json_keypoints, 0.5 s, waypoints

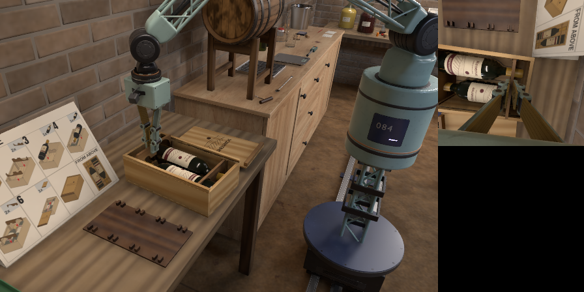R 666 -716 119, 0 0 -100, -8 -100 0, 7. Camera 1475 -87 730, -78 -36 -52, -44 90 3
{"arm": {"points": [666.1, -716.0, 239.2, 667.0, -703.0, 119.2, 664.7, -729.8, 119.2]}}

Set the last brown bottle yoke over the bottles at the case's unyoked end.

{"arm": {"points": [666.1, -716.3, 213.2, 666.6, -706.3, 93.2, 664.9, -726.6, 93.2]}}
